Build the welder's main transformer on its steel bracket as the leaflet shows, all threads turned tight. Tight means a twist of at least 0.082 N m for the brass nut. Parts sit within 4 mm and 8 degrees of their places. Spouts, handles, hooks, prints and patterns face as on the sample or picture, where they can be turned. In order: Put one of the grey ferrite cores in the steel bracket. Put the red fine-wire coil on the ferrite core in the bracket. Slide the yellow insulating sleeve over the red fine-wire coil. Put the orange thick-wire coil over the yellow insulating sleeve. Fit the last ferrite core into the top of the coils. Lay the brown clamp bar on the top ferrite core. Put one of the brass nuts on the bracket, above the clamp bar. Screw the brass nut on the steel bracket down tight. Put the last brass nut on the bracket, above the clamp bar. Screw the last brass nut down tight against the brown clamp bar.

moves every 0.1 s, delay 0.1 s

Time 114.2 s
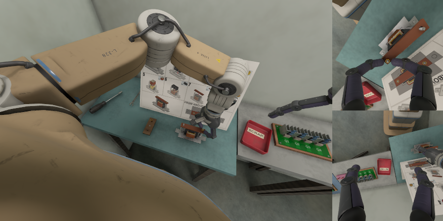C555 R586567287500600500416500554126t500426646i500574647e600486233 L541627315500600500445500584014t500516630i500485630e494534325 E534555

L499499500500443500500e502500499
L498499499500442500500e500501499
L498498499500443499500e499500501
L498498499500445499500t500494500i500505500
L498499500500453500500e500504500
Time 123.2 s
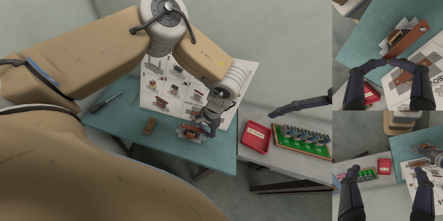C555 R586567287500600500416500554126t500426646i500574647e600486234 L541627315500600500462500592004t500511630i500490631e496526322 E534555

L498499500500558500500e501502499
L498499500500558500500e501500499
L498499500500557499500e501500499
L499499500500557499500e501502499
L499499500500558499500e501502499
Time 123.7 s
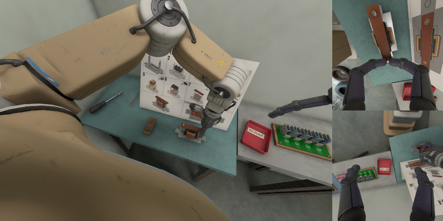C555 R586567287500600500416500554126t500426646i500574647e600486234 L541627315500600500559500581004t500511630i500490631e496526322 E534555

L499499500500556500500e500503501
L499499500500557500500e500503501
L499499500500558499500e501502499
L499499500500557499500e500500500
L499499500500558499500e501501499
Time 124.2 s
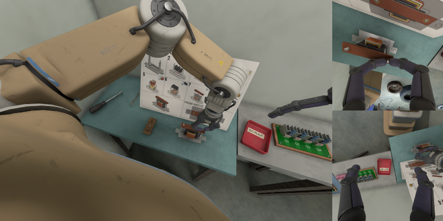C555 R586567287500600500416500554126t500426646i500574647e600486234 L541627315500600500600500493004t500511630i500490631e496526322 E534555

L499499500501558500500e502501498
L499499499501557500500e502501498
L499499499500556500500e501501499
L499499499499557500500e501502499
L499499499500552500500t500496498i500507497
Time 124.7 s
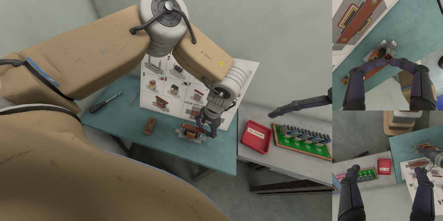C555 R586567287500600500416500554126t500426646i500574647e600486234 L541627315500600500547500412004t500511630i500490631e496526321 E534555

L499499499500545499500t500501500i500501500
L499499499500530500500t500502500i500498500
L499499499500514500500t500505500i500495500
L499499499500504500500
Li500495500
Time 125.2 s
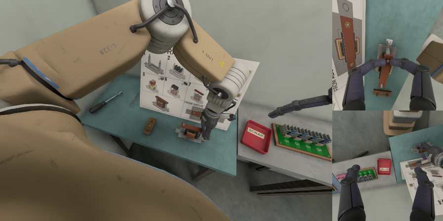C555 R586566287500600500416500554126t500426646i500574647e600486233 L541627315500600500492500400009t500514630i500488631e497523320 E534555

hold
L498499499500492500500
L498499499500480500500
L499499499500465500500
L499499500500453500500
